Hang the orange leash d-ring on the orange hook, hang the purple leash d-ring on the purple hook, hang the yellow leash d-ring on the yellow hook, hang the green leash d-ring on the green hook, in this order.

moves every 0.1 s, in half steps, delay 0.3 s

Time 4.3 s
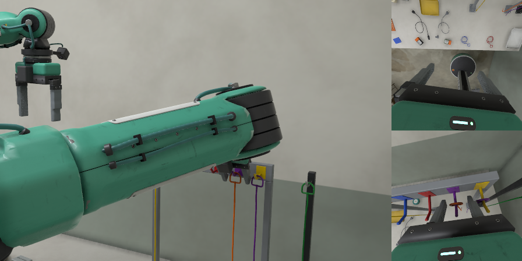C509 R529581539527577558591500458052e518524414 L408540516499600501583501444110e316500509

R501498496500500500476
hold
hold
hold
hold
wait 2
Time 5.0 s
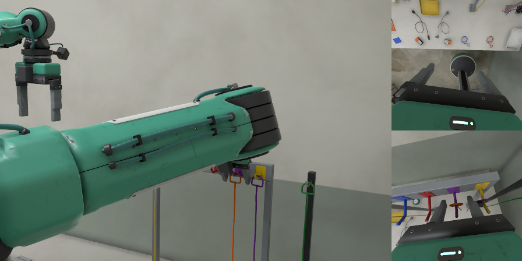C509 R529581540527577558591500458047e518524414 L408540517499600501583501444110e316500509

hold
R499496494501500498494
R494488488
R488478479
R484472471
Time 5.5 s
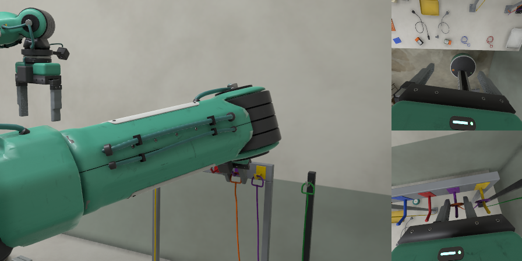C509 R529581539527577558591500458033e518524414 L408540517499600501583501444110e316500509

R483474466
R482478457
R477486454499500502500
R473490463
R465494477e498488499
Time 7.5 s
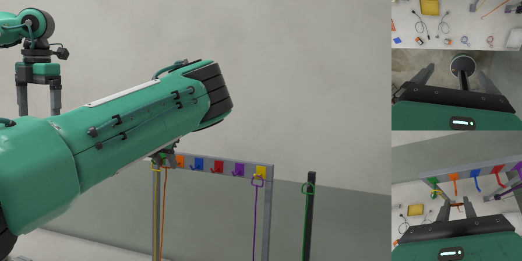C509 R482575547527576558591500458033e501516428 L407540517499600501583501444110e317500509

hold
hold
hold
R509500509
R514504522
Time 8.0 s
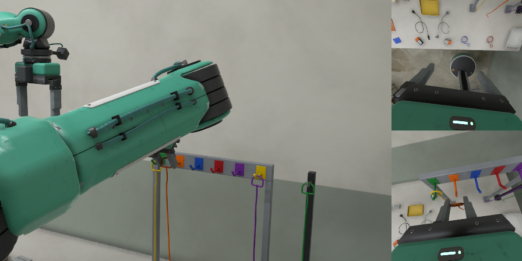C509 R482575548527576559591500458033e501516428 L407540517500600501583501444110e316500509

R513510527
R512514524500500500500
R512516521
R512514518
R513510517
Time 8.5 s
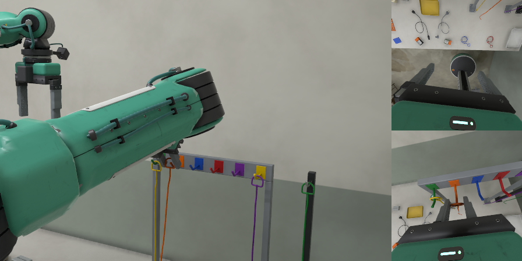C509 R485577553527577558591500458033e498519431 L407540517500600501583501444110e316500509

R511510515
R507508510
R505508504
R501504498
hold
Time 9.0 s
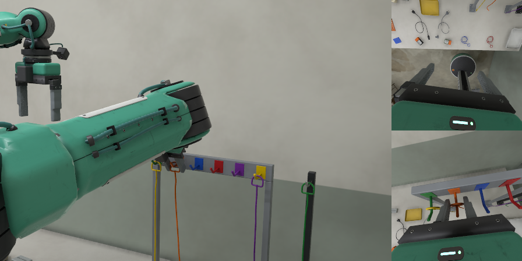C509 R488581559527577558591500458033e493525435 L407540517500600501583501444110e316500509

hold
hold
hold
hold
hold
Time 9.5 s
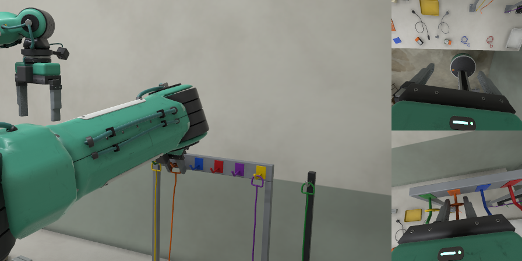C509 R488582559527576558591500458033e492526435 L407540517500600501583501444110e316500509

R501498496500500500519
hold
hold
hold
R499496494
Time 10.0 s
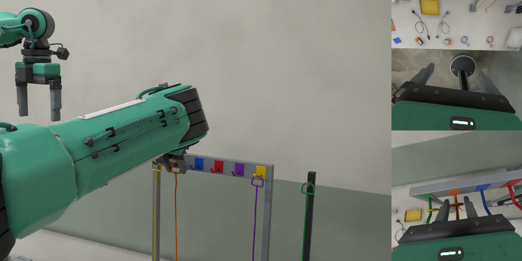C509 R488582559527577558591500458052e492526435 L407540517500600501583501444110e316500509

R494482484
R489466470
R486448458
R485438449
R496444450
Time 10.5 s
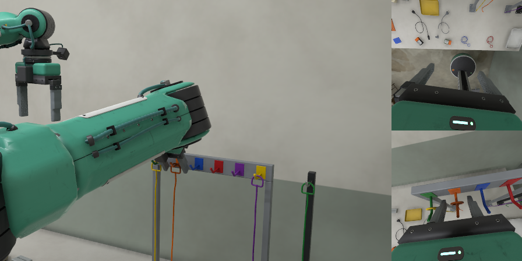C509 R487579557527577558591500458052e494523434 L407540517500600500583501444110e316500509

R514460453
R542476456
R564486455
R587494452
R597498447
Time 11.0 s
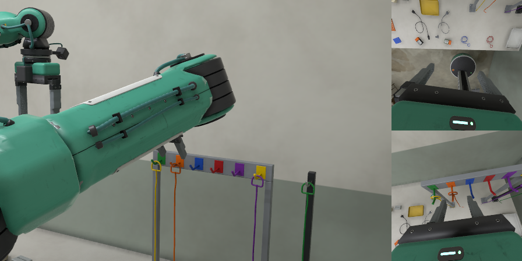C509 R489567545528576558591500458052e504512424 L407540517500600501583501444110e316500509

R601498445
R600498447e549506446
R599498448e543506447
R601498449e540510448
R589502456
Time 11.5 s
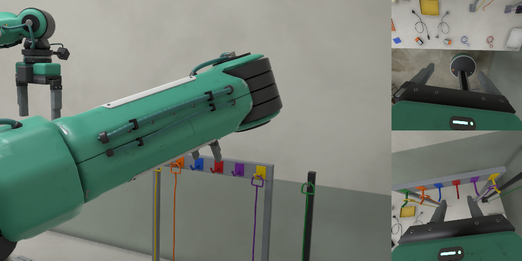C509 R511566534527576558591500458052e517512412 L408540517499600501583501444110e316500509

R575506468
R554516487
R538526505
R525540523
R520546534
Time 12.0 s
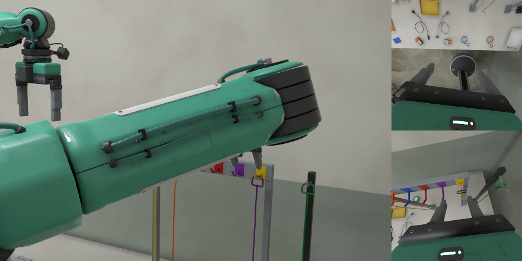C509 R535567524527576559591500458052e528514398 L408540516499600501583501444110e316500509

R514544532
R512536524
R507522515
R503514507
R502504501
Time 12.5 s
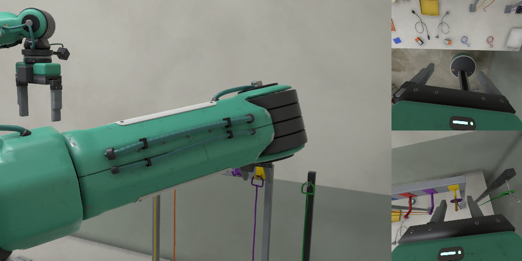C509 R542579532527577558591500458052e525524406 L408540517499600501583501444110e316500509

hold
hold
R500498497500500500476
hold
hold
hold
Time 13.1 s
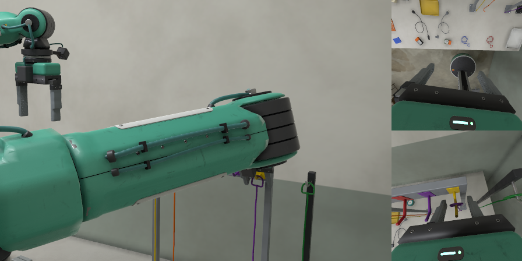C509 R543582533527576559591500458052e524525407 L408540517500600501583501444110e316500509

R499496494
R495488486500502500493
R489478477500500500504
R483470468500500500500
R481470462
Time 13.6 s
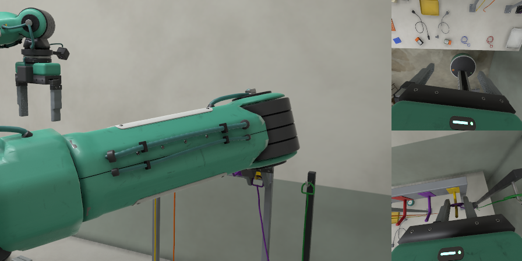C509 R543581533527576558591500458033e524525407 L408540517499600501583501444110e316500509

R477478456
R474484454
R466490465
R456492483
R446496503e486488519
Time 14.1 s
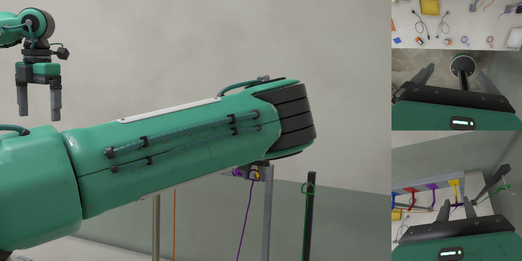C509 R538575524528576558590500457033e529519397 L408540516500600501583501444110e316500509

R444498516
R454498526
R472498529
R489498522
R499498514
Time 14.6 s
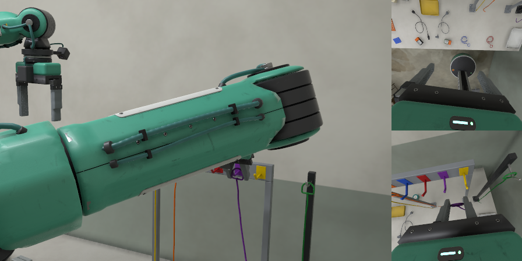C509 R527574523528577558590500457033e527516399 L408540516499600501583501444110e316500509

hold
hold
hold
R500498497
hold
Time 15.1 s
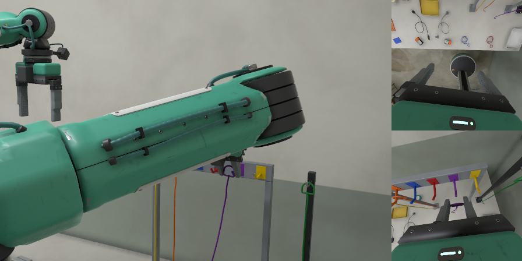C509 R523574529527577558590500457033e524517404 L408540517499600501583501444110e316500509

hold
hold
R506502509
R511506523
R513510527
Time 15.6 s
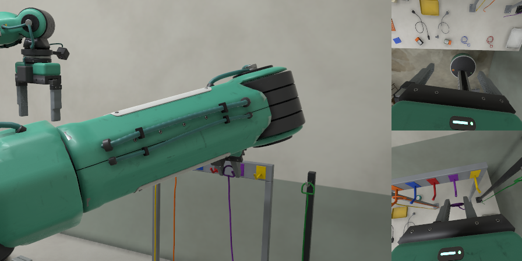C509 R523574529528577558590500457033e524517405 L408540517499600501583501444110e316500509

R513514527
R511514523
R510516520
R510512517
R509508514
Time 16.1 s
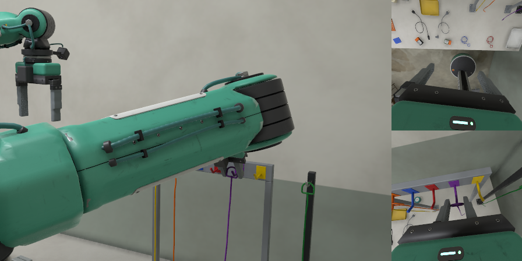C509 R526577535527577558590500457033e521520410 L408540517499600501583501444110e316500509

R507508510
R504508505
hold
hold
hold
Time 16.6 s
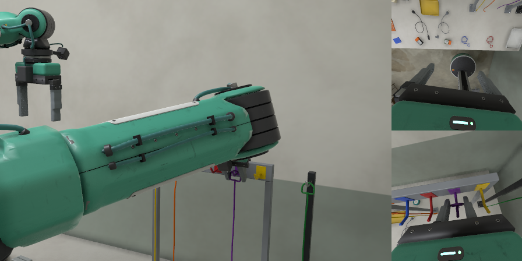C509 R529581540527577558590500457033e517525415 L408540517499600501583501444110e316500509

hold
hold
hold
hold
R500500497500500500519
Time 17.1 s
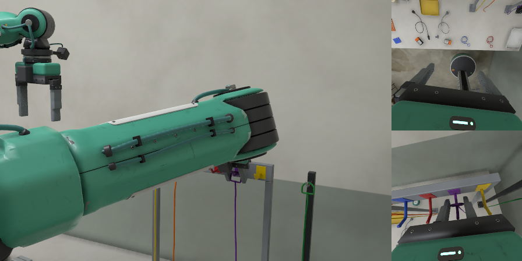C509 R529581541527577558590500457033e517525415 L408540517499600501583501444110e316500509

hold
hold
hold
R495490489
R491474479
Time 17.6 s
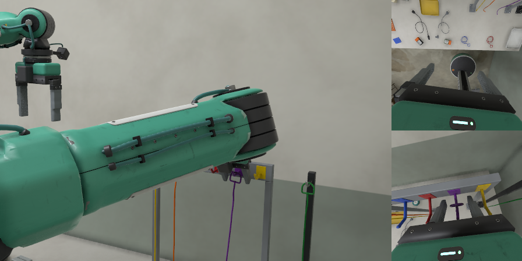C509 R529582541527577558590500457052e517525415 L408540517499600501583501444110e316500509

R486456465
R478442455
R470442456
R462452470
R451468492
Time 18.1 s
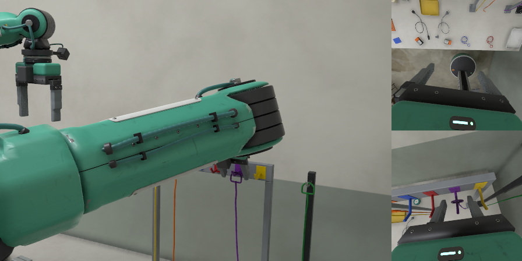C509 R527577537528577558590500457052e520521411 L408540517499600500583501444110e316500509

R435482515
R417494529e459490547
R404498537
R396496541
R395496540
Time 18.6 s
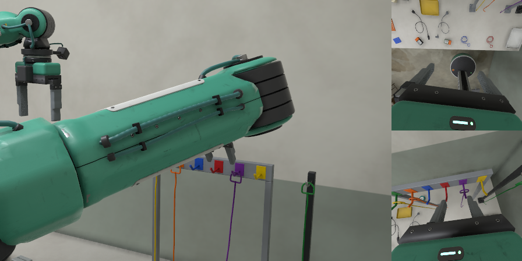C509 R515566533527577558590500457052e520513409 L408540516499600501583501444110e316500509

R395498540
R399498541
R406500538
R424504534
R443510531
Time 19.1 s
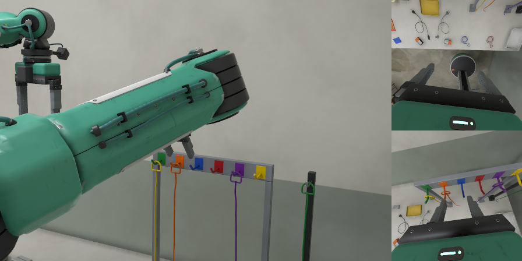C509 R488566544528577558590500457052e505512424 L407540517499600501583501444110e316500509

R471520531
R492532531
R511544533
R517548532
R516540526
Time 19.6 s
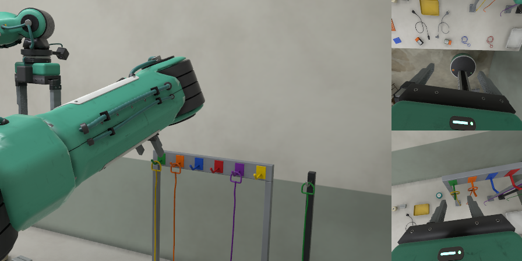C509 R470570556528577557590500457052e487517437 L407540517500600501583501444110e317500509

R512528518
R507516510
R505510504
hold
hold
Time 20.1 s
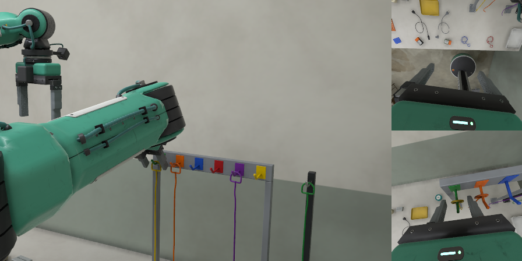C509 R473581564527577558590500457052e481527441 L407540517499600501583501444110e317500509

hold
hold
hold
R502496494
hold
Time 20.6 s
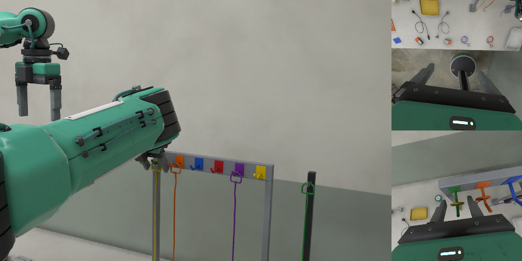C509 R473582565527577558590500457052e480528441 L407540517500600501583501444110e317500509

hold
hold
hold
hold
hold
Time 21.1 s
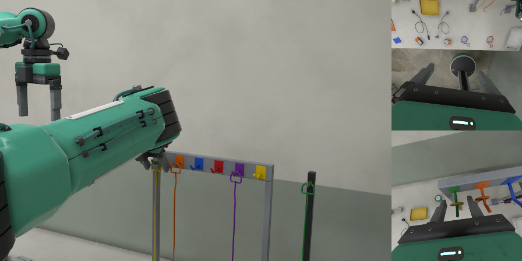C509 R474582564527577558590500457052e480528441 L407540517500600501583501444110e317500509

R499498494501500498476
hold
hold
hold
R500494493
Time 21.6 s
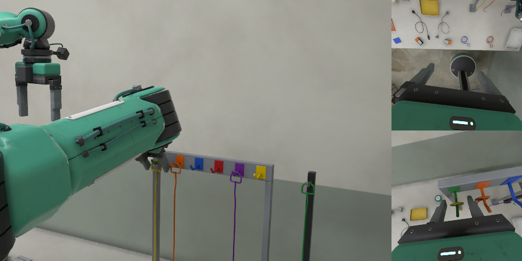C509 R474582564528577558590499457042e480527441 L407540517500600501583501444110e317500509

R496484482500500500494
R491474471
R489470465
R485472459
R481478454
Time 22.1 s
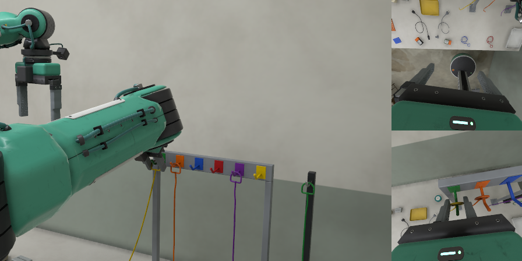C509 R473580563528576558590499457033e483524440 L407540517500600500583501444110e317500509

R485486449500500503500
R501494451
R523496455
R553498457
R578498457
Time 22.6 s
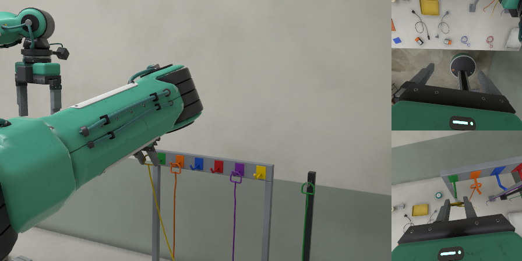C509 R469575553528576558590500457033e490517435 L407540517500600501583501444110e317500509

R594498452
R599498448e562494448
R602498448
R599498448
R599500448
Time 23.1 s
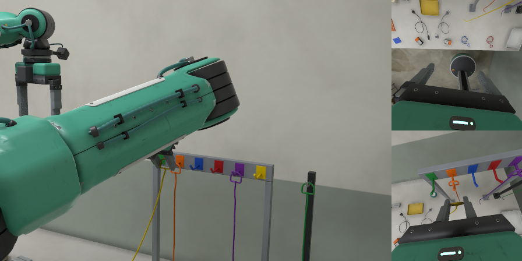C509 R484575542527576558590500457033e505514424 L408540517500600500583501444110e317500509

R601500449
R602500448
R598502450
R592500455498500499500
R579498466
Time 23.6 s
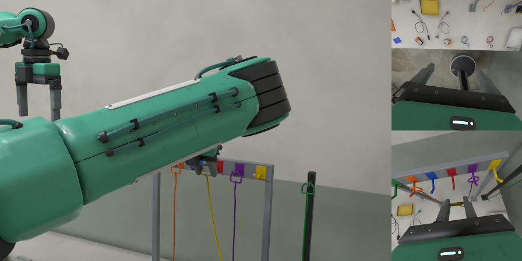C509 R514575528527576559590500457033e524514404 L407540517500600501583501444110e316500509

R557498487
R538500502
R520498510
R509498509
hold
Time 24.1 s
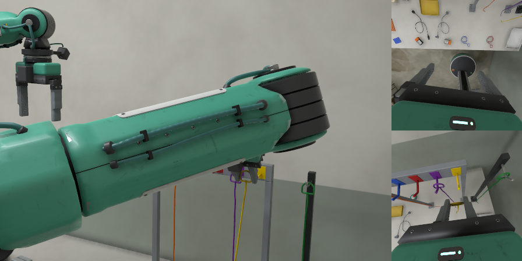C509 R535575520527577558591500458033e530517396 L408540516499600501583501444110e316500509

hold
hold
hold
hold
R498498499
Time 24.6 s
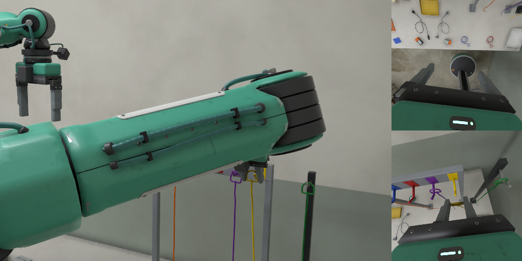C509 R537576522528577558590500457033e529518397 L408540517499600501583501444110e316500509

R497498500
R497498500
hold
hold
hold
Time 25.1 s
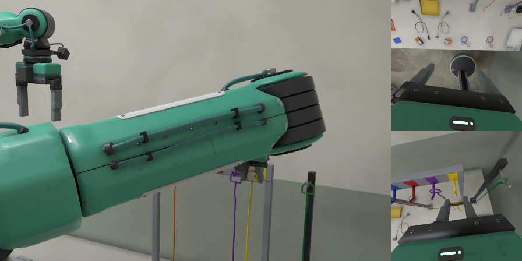C509 R537576522528577558591500457033e529518397 L408540517499600501583501444110e316500509

hold
hold
R505500511
R511502523
R513508527
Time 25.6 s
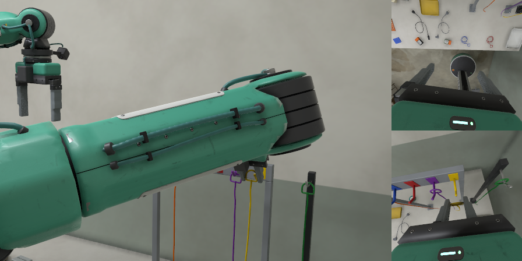C509 R537576523528577558591500457033e529518397 L408540517499600501583501444110e316500509

R511510525
R511514523
R509514519
R510510517
R508508516
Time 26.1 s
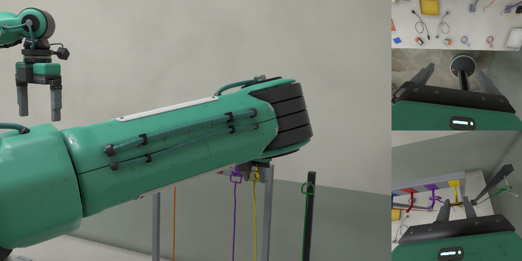C509 R540577528528577558590500457033e526521403 L408540517499600501583501444110e316500509

R505508511
R502508504
hold
hold
hold
